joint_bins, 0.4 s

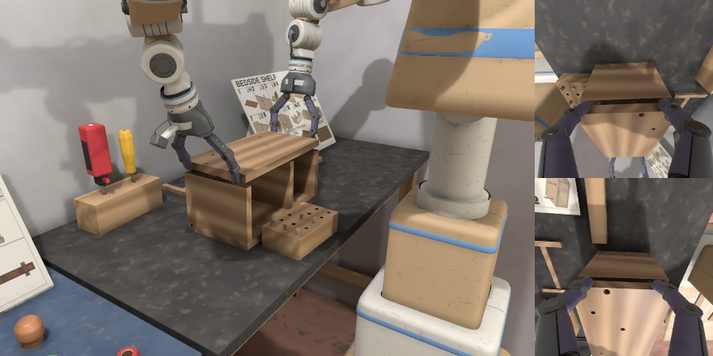R joints 88 12 -104 83 -66 3 -19, 409 -83 164, 0 18 -98, -100 -1 0, 87, tips 0 -54 146, 0 50 147. L joints 83 46 -101 93 -57 11 -42, 405 235 160, 0 -41 -91, 100 1 0, 100, tips 0 59 146, 0 -58 147. Torso joints 599. Base. Camera -110 800 430, 52 -77 -36, -83 -56 0

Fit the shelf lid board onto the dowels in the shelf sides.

124 127 126 125 131 126 126 195 128 128 128 128 128 128 123 126 127 124 132 127 125 173 128 128 128 128 128 128 128 128 128 128
